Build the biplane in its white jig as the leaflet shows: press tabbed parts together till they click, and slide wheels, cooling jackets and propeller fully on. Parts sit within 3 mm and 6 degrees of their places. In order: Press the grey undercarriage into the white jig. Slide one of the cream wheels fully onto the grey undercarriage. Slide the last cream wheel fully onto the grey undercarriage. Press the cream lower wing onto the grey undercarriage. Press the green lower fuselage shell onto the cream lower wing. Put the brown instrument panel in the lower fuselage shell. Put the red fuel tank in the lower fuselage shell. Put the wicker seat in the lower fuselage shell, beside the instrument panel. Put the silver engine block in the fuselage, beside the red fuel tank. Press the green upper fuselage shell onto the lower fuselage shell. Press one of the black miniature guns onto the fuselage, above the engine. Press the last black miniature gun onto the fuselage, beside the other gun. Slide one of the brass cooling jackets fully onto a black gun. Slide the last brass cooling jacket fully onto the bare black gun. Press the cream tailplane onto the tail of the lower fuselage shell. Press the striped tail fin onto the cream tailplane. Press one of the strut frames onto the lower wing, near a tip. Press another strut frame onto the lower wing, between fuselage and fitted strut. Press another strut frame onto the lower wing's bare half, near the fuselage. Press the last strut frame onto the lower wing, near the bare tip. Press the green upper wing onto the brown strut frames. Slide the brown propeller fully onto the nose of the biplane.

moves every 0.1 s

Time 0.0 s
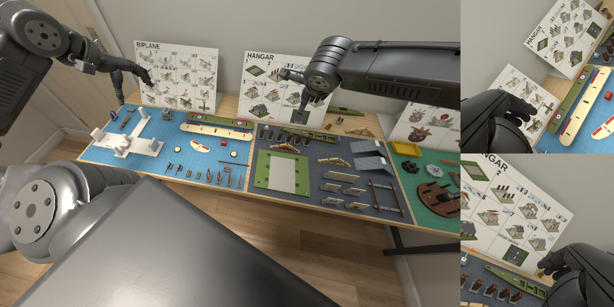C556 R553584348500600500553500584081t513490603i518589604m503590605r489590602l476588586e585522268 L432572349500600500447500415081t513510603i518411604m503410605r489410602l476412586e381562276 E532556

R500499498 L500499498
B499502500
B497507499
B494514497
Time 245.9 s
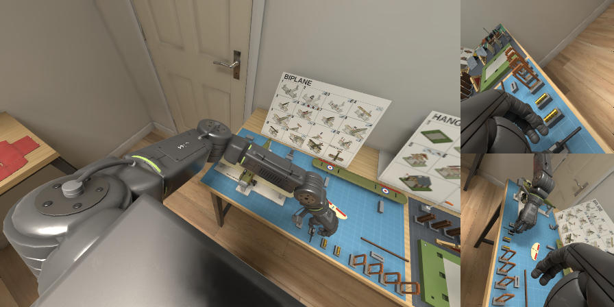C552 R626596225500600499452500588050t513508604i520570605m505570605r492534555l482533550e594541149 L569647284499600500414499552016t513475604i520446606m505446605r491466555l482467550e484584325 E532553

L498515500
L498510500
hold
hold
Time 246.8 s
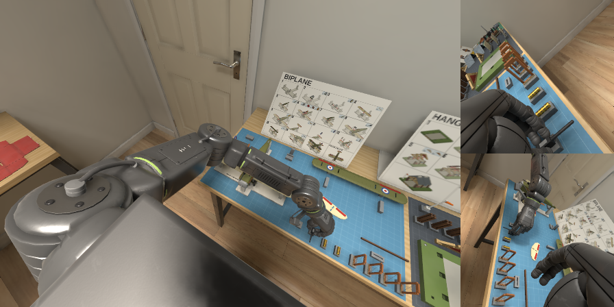C552 R626596225500600499452500588050t513508604i520570605m505570605r492534555l482533550e594541149 L569651284499600500414499552007t513471604i520451606m506450605r491466555l482467550e484586324 E532553

Lt500496500i500507499m500505500
Lt500496500i500506500m500505500
Lt500499500i500501500m500501500
Lt501494498i499503498m499502498l501500499
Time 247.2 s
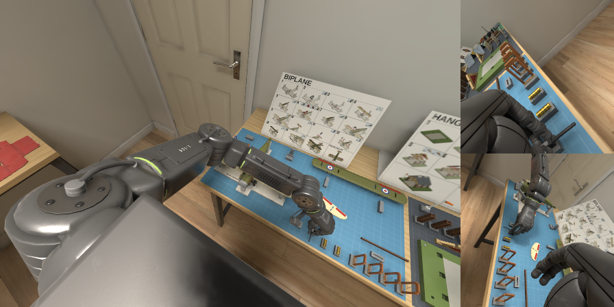C552 R626597225500600499452500588050t513508604i520570605m505570605r492534555l482533550e594541149 L569651284499600500414499552005t513471605i520454607m506453606r491466555l482467550e484586324 E532553

Lt501490496i498505497m499504497r500500497l501500498
Lt501487495i499505497m500505497
Li499505497l501500498
Li499505497r500500498l501500498
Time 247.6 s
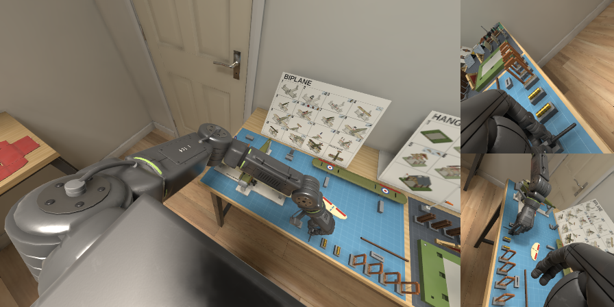C552 R626597225500600499452500588050t513508604i520570605m505570605r492534555l482533550e594541149 L569651284499600500414499552003t513470604i520455606m506454605r491466553l483467548e484586324 E532553

Li498505497r500500498
L498497500i498505497m499504498r500500498l500500498
L498493500i499505497r500500498l500500498
L499486500i499505497r500500498
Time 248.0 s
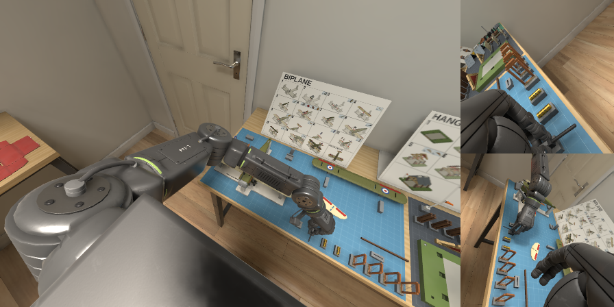C552 R626596225500600499452500588050t513508604i520570605m505570605r492534555l482533550e594541149 L569650284499600500414499552003t512470604i519455606m505453605r492466550l482467545e483586324 E532553

L499479500i499505497r500499498l500500498
L499475499t503488496i499504497r500499498
L499477499
L499482500
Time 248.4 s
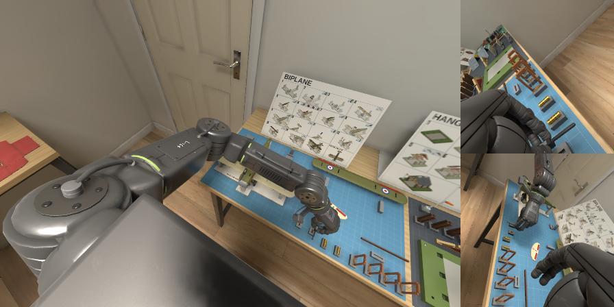C552 R626596225500600499452500588050t513508604i520570605m505570605r492534555l482533550e594541149 L569643284499600500414499552003t513469604i520454606m505453605r492465548l482467544e483583326 E532553

L499489500
Lt501490497i499507497r500499499l500499499
hold
hold
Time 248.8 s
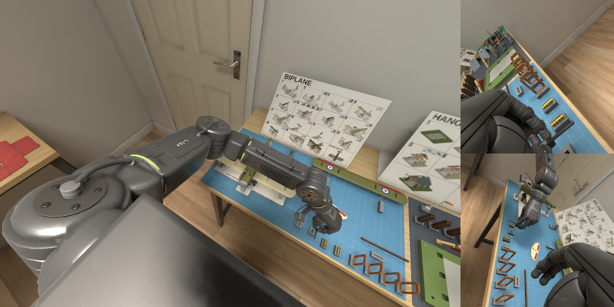C552 R626596225500600499452500588050t513508604i520570605m505570605r492534555l482533550e594541149 L569641284499600500414499552003t513469604i520454605m505453605r492465547l482466543e483582326 E532553

hold
L494498503
L489496507501500500500
L478491515
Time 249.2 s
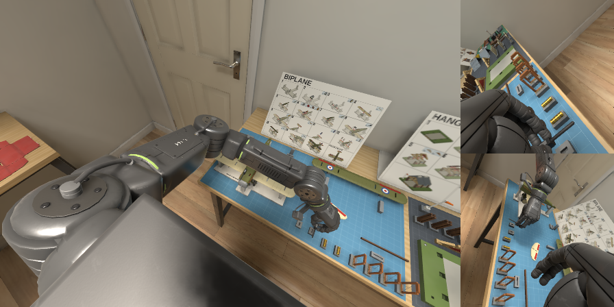C552 R626597225500600499452500588050t513508604i520570605m505570605r492534555l482533550e594541149 L567641285499600501414499552003t513469604i520454605m505453605r492464547l482466543e482581327 E532553

L468487523501499499500
L457483532e454483521
L449480539501499500500e445478521
L444477543501499500500e439474519
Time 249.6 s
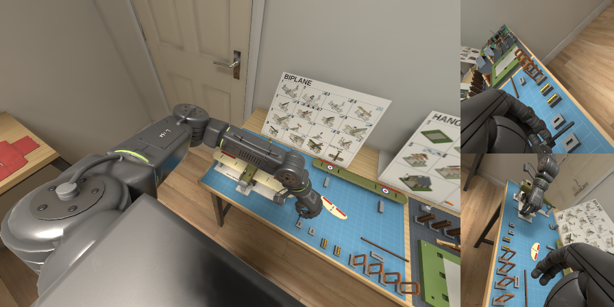C552 R626596225500600499452500588050t513508604i520570605m505570605r492534555l482533550e594541149 L556636294500600502414499551003t512469604i520454605m505453605r492464547l482466543e469577333 E532553

L441476544501499500500
L441476544501499500500
L441476544501499500500
L441476544501498500500
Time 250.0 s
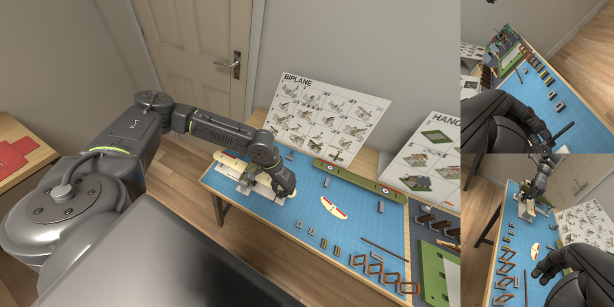C552 R626597225500600500452500588050t513508604i520570605m505570605r492534555l482533550e594541149 L536628310501600503413499549003t512469604i520454605m505453605r492464547l482466543e448569336 E532553

L441477544
L445480541501499500500
L452485536501499500500
L466497525
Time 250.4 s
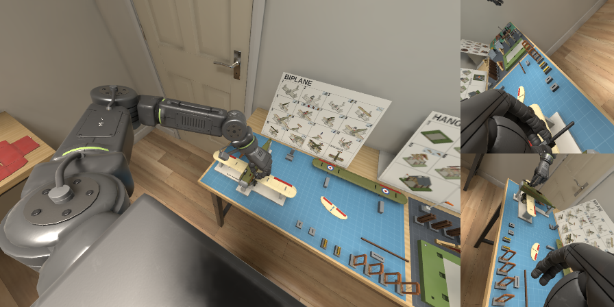C552 R626596225500600500452500588050t513508604i520570605m505570605r492534555l482533550e595541149 L519622323501600505412499548003t512469604i520454605m505453605r492464547l482466543e428563333 E532553

L480507515
L491509507
hold
L498502500
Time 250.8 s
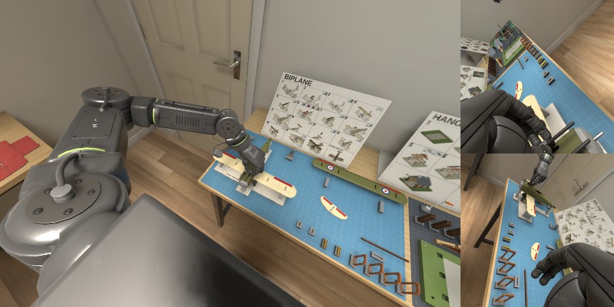C552 R626597225500600499452500588050t513508604i520570605m505570605r492534555l482533550e595541149 L516624325501600505412499548003t512469604i520454605m505453605r492464547l482466543e424563331 E532553

hold
hold
hold
L499502499501499500500e501497501
L500503499502498500500
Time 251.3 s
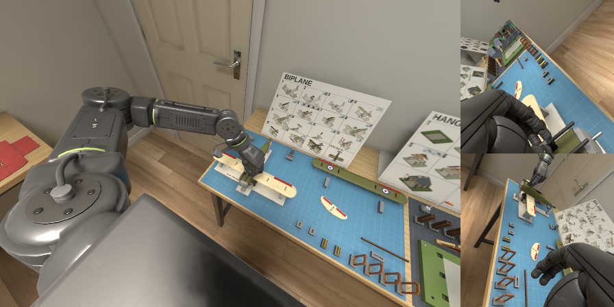C552 R626597225500600499452500588050t513508604i520570605m505570605r492534555l482533550e595541149 L516624325501600505412498548003t512469604i520454605m505453605r492464547l482466543e424563331 E532553

hold
L499502499
L499502499501499500500
L499503499
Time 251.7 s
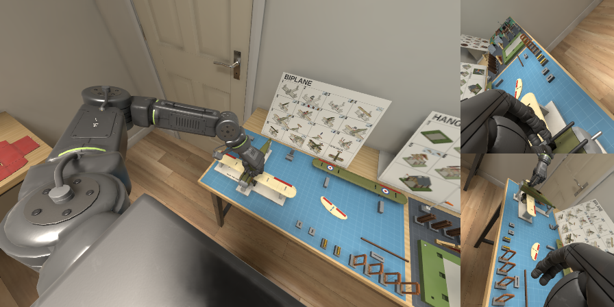C552 R626597225500600499452500588050t513508604i520570605m505570605r492534555l482533550e595541149 L516625325500600506411497546003t512469604i520454605m505453605r492464547l482466543e424563332 E532553

L499503499
L499503499
Lt502489496i498507497r500499499l500499500
hold
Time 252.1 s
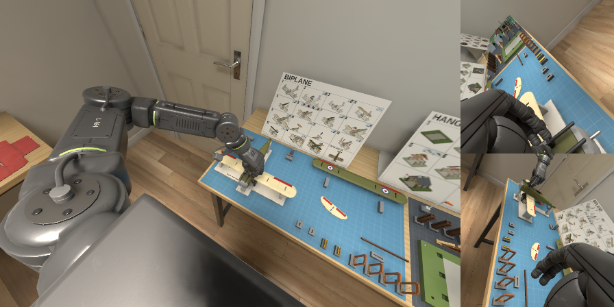C552 R626597225500600499452500588050t513508604i520570605m505570605r492534555l482533550e595541149 L516626325500600507411497546003t512469604i520454605m505453605r492464547l482466543e425563331 E532553

L499501500
hold
hold
hold
Lt503484494i498510496m500507497
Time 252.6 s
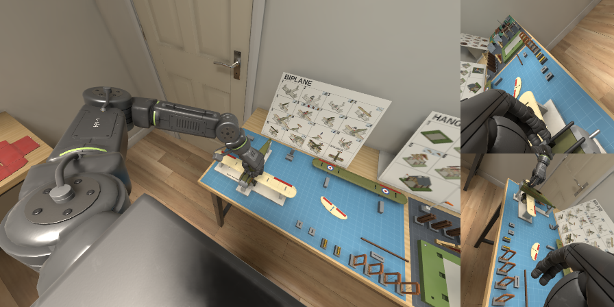C552 R626597225500600499452500588050t513508604i520570605m505570605r492534555l482533550e595541149 L516627325500600507411497546003t513469604i520454605m505453605r492464547l481465543e425563331 E532553

Lt503481492i497511495m500508496
Li497512495
hold
L499500499500500499500
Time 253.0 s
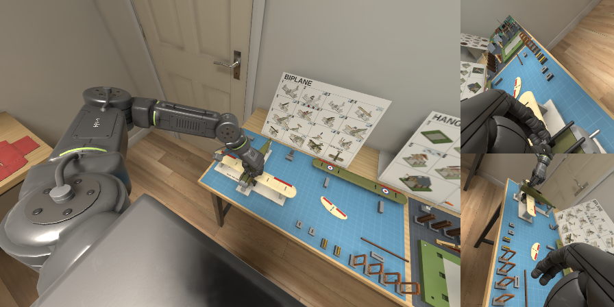C552 R626597225500600499452500588050t513508604i520570605m505570605r492534555l482533550e595541149 L516627325500600507411497546002t513468604i519454605m506453605r492464547l481465543e425563331 E532553

L498500499499501498500
L498501499
L499502499
L499503500
